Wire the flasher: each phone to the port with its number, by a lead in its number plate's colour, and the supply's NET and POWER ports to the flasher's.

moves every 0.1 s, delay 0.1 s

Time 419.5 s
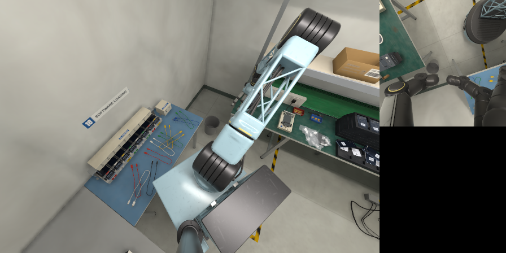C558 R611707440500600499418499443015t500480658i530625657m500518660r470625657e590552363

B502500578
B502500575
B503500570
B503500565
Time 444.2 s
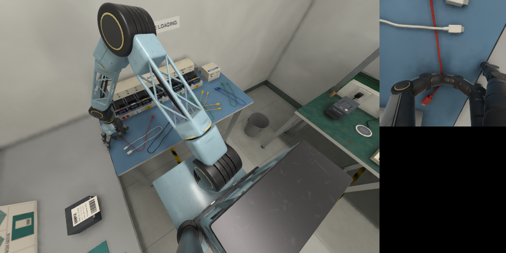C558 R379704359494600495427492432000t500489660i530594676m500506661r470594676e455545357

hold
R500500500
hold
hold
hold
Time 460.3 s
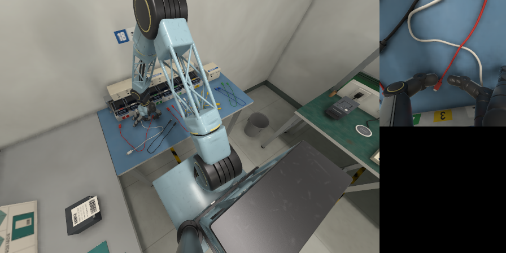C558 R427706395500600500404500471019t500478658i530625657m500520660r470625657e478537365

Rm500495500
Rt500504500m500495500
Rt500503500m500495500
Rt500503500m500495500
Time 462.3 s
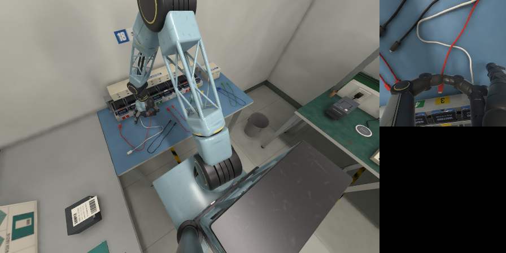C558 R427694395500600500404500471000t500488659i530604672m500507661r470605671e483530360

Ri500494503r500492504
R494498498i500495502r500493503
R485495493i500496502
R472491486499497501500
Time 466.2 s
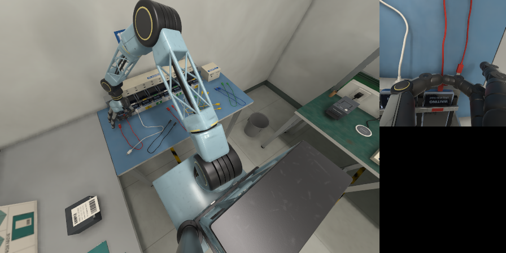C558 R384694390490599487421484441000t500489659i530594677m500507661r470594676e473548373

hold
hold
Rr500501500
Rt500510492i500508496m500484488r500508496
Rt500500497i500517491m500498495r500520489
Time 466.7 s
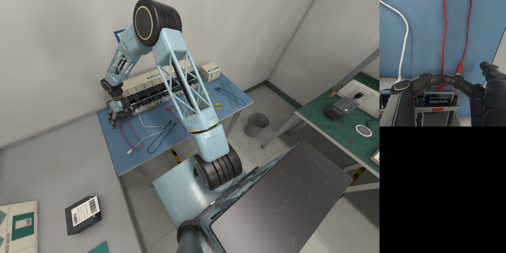C558 R384694390490599487421484441000t500489659i530594677m500507661r470595676e473548373

Rt500493499i500528482m500509499r500522487
Rt500491500m500511500r500520486
R500500500t500491500i500512490m500512501r500514489
Rt500495500i500505495m500506501r500508493
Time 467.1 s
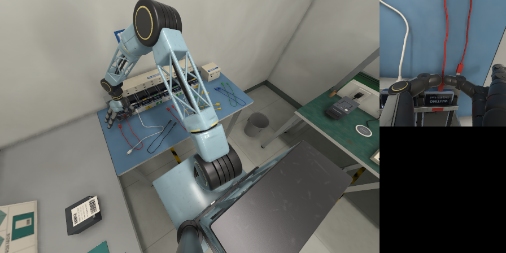C558 R384694390490599487421484441006t500484658i530619662m500513659r470617664e473547373

Rt500499500i500503497m500501500
hold
hold
R504487498
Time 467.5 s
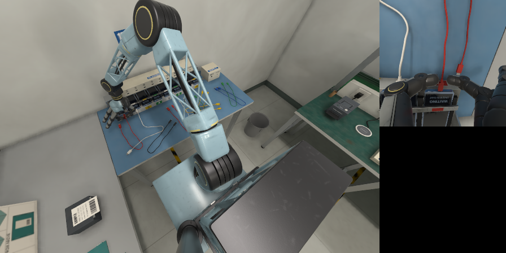C558 R384694390490599487421484441015t500480658i530624657m500518660r470624657e473548373

R511475496500499500500
R530476494500496500500
R549489494500493499500
R561498498501489499500
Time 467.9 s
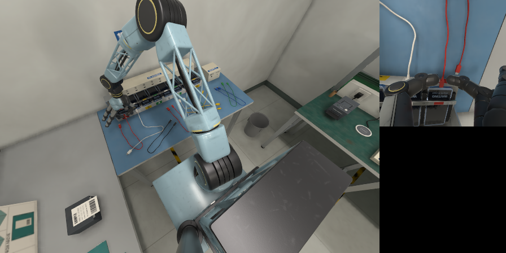C558 R389687389490599487423484439015t500480658i530625657m500518660r470624657e479541371

R563501502501487500500
R562502507501485499500
R562502512501483499500
R561501514501481499500
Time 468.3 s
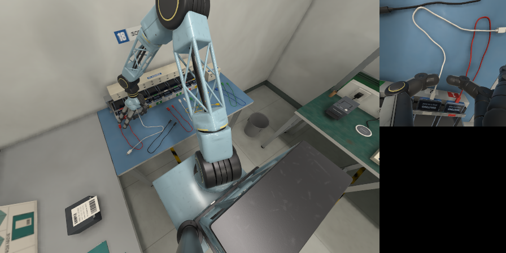C558 R415686389493599488435486425015t500480658i530625657m500518660r470624657e495534370

R561500516501481499500e544496504
R561500517501481499500e543497503
R561501518502481499500e542497501
R560501517502481500500e541497498
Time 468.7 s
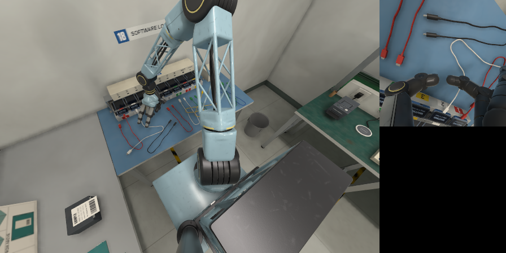C558 R441686395497599488458488410015t500480658i530625657m500518660r470624657e513531371

R560502517502482500500e541498497
R560502517502483500500
R561504516502483500500
R560506514501485500500
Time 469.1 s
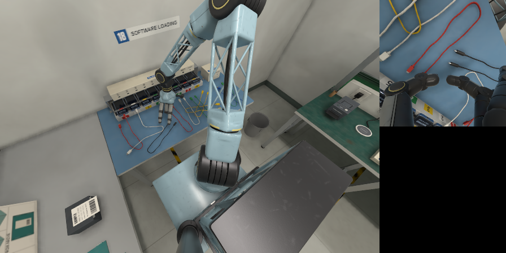C558 R466687403498600491484490402015t500480658i530625657m500518660r470624657e531530369

R558508512501487499500
R548508510501491499500
R536507507501494500500
R520504503
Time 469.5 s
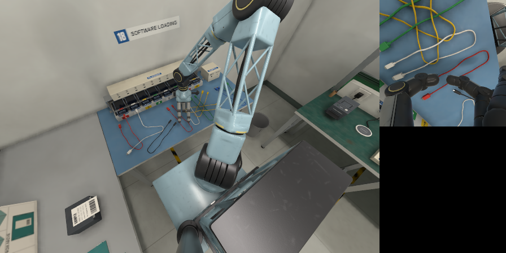C558 R489690408500600492503492400015t500480658i530625657m500518660r470624657e546531367

R507502501
hold
R499500500500500499500
R502501500
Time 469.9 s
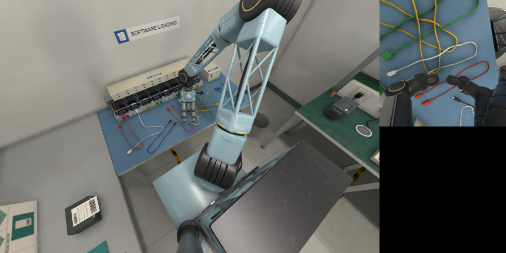C558 R494691409500600492506492400015t500480658i530625657m500518660r470624657e550532367

R506508501500502499500
R512517502500504500500
R513522503500504500500
R511522502500503500500
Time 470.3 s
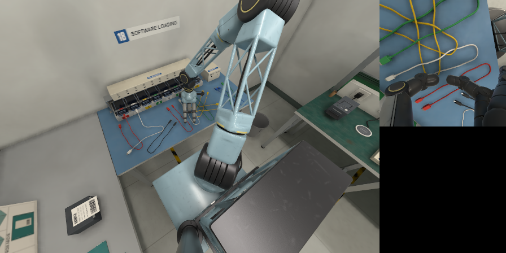C558 R497695409500600492503492400015t500480658i530625657m500518660r470624657e550533369

R506519501
R504516501
R502513500
R500511500
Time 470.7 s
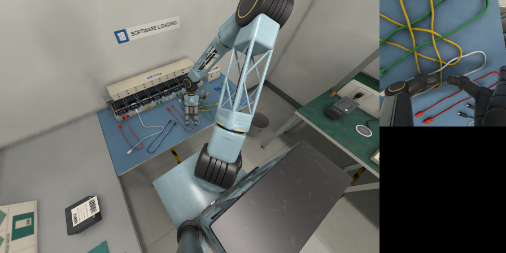C558 R500703410500600492500492400015t500480658i530625657m500518660r470624657e550538373

Rt500499500
R500502500
hold
Rt500502500m500498500
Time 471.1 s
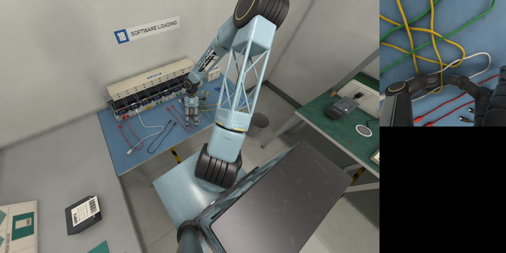C558 R500706410500600493500493400014t500480657i530625657m500518660r470624657e549539375

Rt500505500m500495500
hold
Rm500495500
Rt500504500m500495500
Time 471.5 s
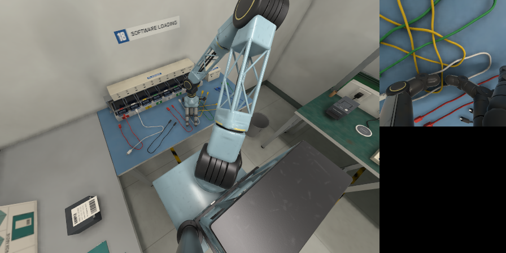C558 R500706410500600493500493400008t500483658i530625657m500514660r470624657e549539375

Rt500504500m500495500
Rt500504500m500495500
Rt500504500m500495500
Rt500505500m500495500
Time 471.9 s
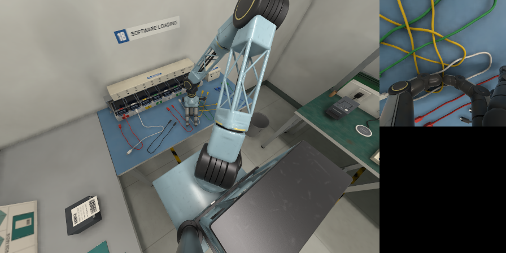C558 R500706410500600493500493400000t500485658i530625657m500509660r470624657e549539375

Rt500505500m500495500
Rt500502500
Rt500506496i500497503m500490494r500497503
Rt500512492i500493506m500482487r500494505
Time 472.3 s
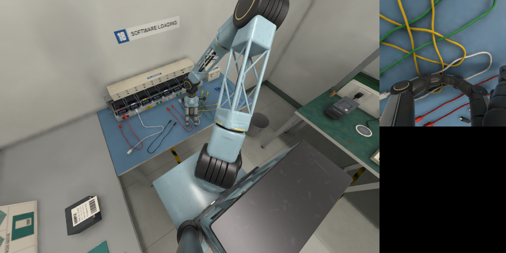C558 R500706411500600493500493400000t500487659i530625657m500506662r470624657e549539375

R500500499t500516489i500493506m500476482r500493506
R500497499i500492506r500492506
R500492499i500492506r500492506
R500488500i500492506r500492506
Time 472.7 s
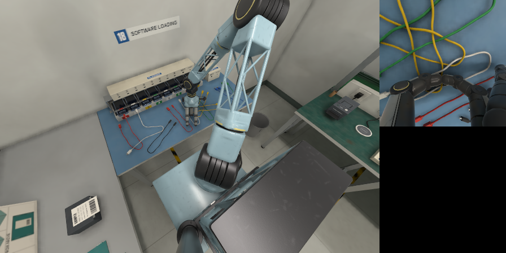C558 R500705410500600492500492400000t500488659i530618663m500506661r470618662e549539375

R500491500i500492505r500492505
Ri500492505r500492505
Ri500492505r500492505
Ri500492505r500492505
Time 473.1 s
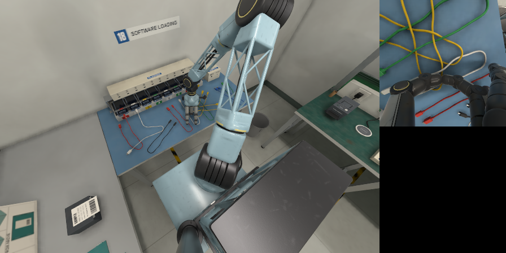C558 R500702410500600492500492400000t500488659i530608669m500506661r470608669e550537373

Ri500492505r500492504
R496499499500501500500i500494503r500493504
R487498497500504500500r500494503
R479497494500508500500r500496502
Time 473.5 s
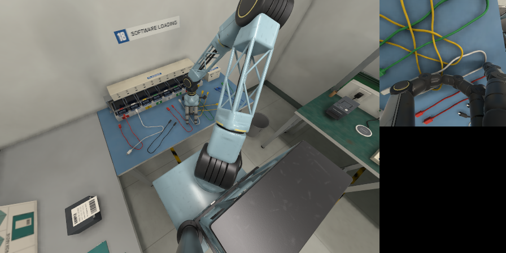C558 R500702410500600492500492400000t500488659i530599675m500506661r470599674e549537373

R474496493500510500500i500498501
R474496492500512500500i500497501
R474496491500513500500
R475497491500514500500
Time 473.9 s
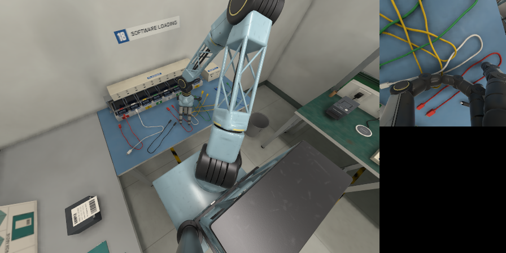C558 R490701407499600492486492401000t500488659i530596676m500506661r470595676e542535373

R475497491500515500500
R475498491500515500500
R475498489500515500500
R475498489500514501500
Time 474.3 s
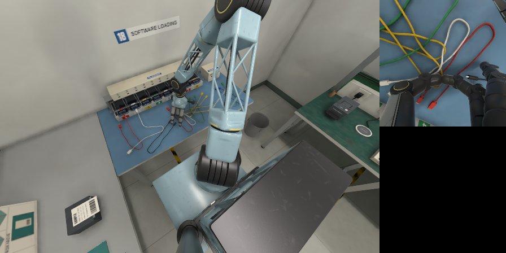C558 R480699404498600493465493407000t500488659i530594676m500506661r470595676e532533372

R476498489500513501500
R476499489499511500500
R477499489499509500500
R482499491500506500500
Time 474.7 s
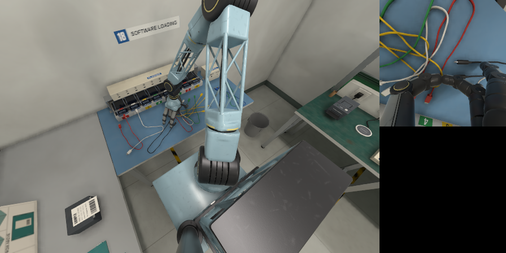C558 R469699399496600493448492415000t500488659i530594676m500506661r470595676e523531371

R491499495
hold
hold
hold
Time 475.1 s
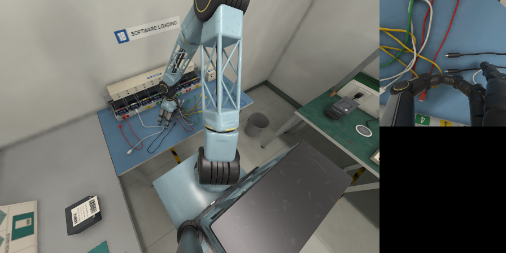C558 R465699397496600494443492418000t500488659i530594676m500506661r470595676e518530370

hold
R505492501
R510483503
R513477504500501500500
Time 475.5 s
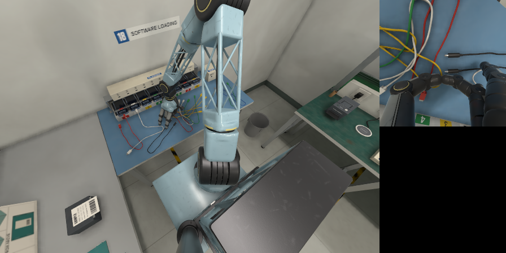C558 R465698397496600493444492418000t500488659i530594676m500506661r470595676e519530369

R513477504
R513477504
R513477503
R512476503
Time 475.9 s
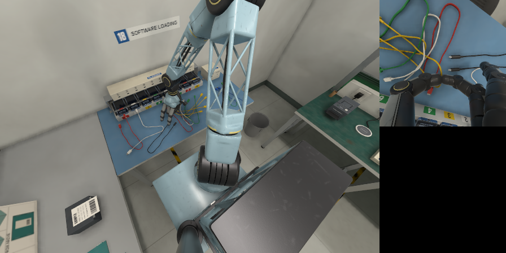C558 R471688398496600494443492418000t500488659i530594676m500506661r470595676e526524362

R510476503
R509475502
R509475502
R508475502
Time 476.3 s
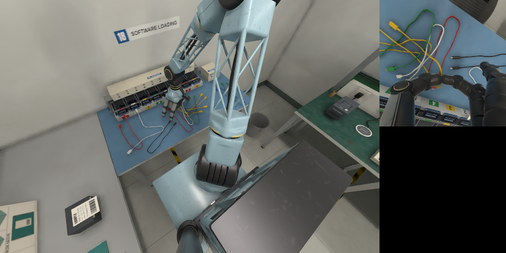C558 R475678400496600494443493418000t500488659i530594676m500506661r470595676e532519354

R508475502
R506474501
R505474500
R505475500
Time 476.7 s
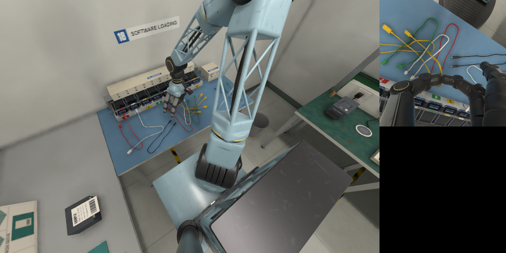C558 R478667400496600494443492418000t500488659i530594676m500506661r470595676e535514345

R504478500
R503486500e504496490
hold
hold
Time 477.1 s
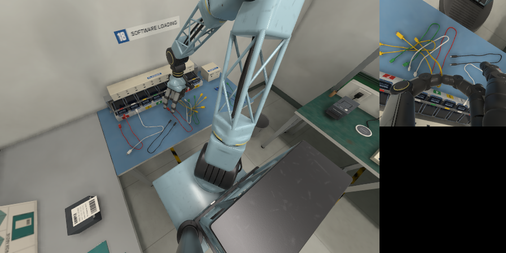C558 R480658400496600494443492418000t500488659i530594676m500506661r470595676e536510338

hold
hold
hold
hold
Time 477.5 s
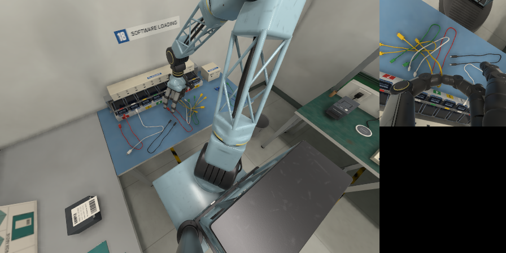C558 R480658400496600493443492418000t500488659i530594676m500506661r470595676e536510338

hold
hold
hold
hold
